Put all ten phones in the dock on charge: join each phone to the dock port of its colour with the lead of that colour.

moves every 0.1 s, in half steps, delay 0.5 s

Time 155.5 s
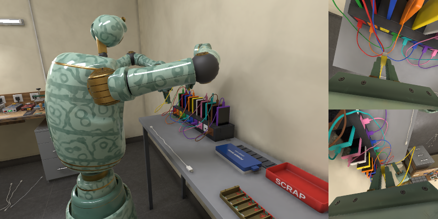C516 R531539497478578559406500465011e528510393 L505569534518598511544502410015e444498577

R533540564 L484558520
R521550539 L482550522
R509552516 L484542520
R500540503 L485530514
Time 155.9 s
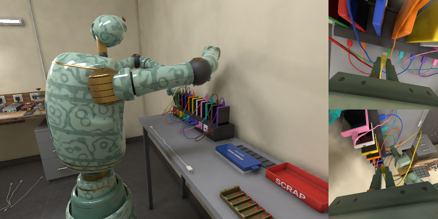C516 R542537517474569568406500465011e527514412 L518579538519598509534502406015e451503574

R500520500 L491514506
R498504499 L497502500
hold
hold
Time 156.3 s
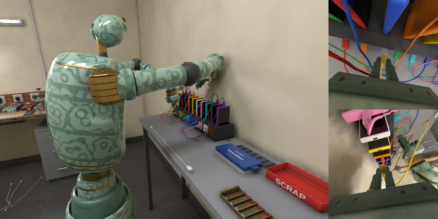C516 R549545529474566570406500465011e521517432 L515591543520598509534502406015e450510576

hold
hold
R498500499 L500498500
R498510499 L505498503499500502500
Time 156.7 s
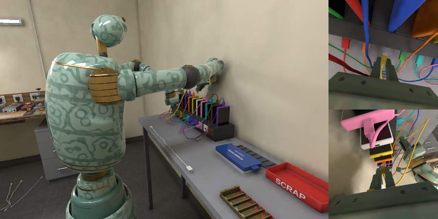C516 R549550529474567570406500465011e521520432 L514594544520598509535502406015e449512578

R498522499 L513498506
R498524499 L514500507499500502500
R497522498500502500500 L511500505
R497516498
R498510499
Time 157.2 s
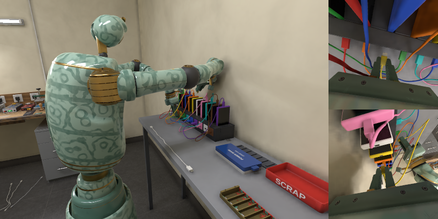C516 R549550529474567570406500465011e521520432 L514594544520598509535502406015e449512578

hold
R497502500 L500500500
hold
hold
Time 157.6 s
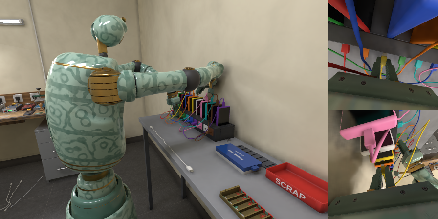C516 R549554529474567570406500465011e521523431 L517594545518598508534501406015e450513577

hold
L500498500
R500502500 L502498501
R500506500 L508498503
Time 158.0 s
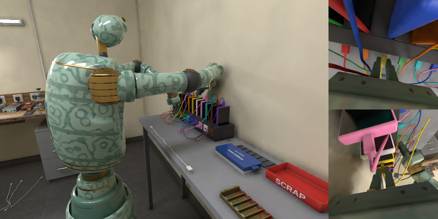C516 R549556529475567570406500466011e521524431 L517594545519598508534501406015e450513577

R498512499 L513498506501500498500
R498518499496500499500 L519498508502500497500
R499526502494500498500 L525498510502500494500
R499530502491498499500 L529498511503500492500
R499534502 L531500512
R499528502 L525498510503500492500
